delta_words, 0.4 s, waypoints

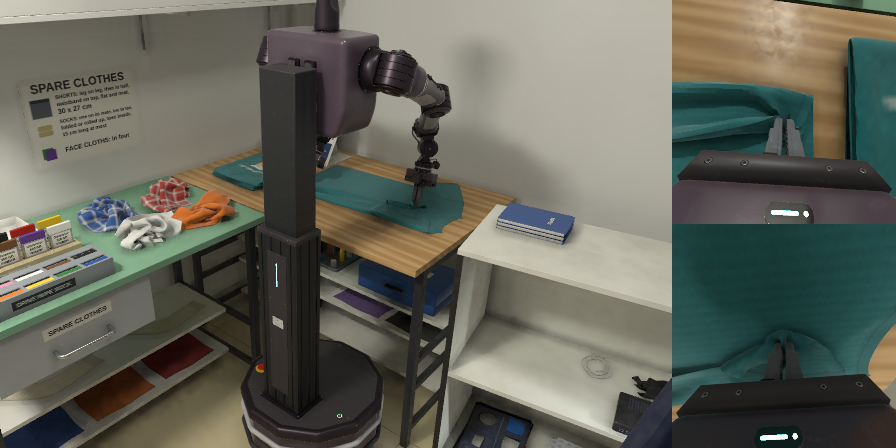R 316 830 1924, -16 97 -20, 80 0 -61, 4. L -119 833 2129, -35 82 -45, -79 0 61, 5. Base. Camera 1661, 1 43 90, 100 -2 0

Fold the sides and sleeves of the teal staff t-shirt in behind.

R up 1 near 1 tipaway 0 open 21 L left 1 tipaway 0 open 17
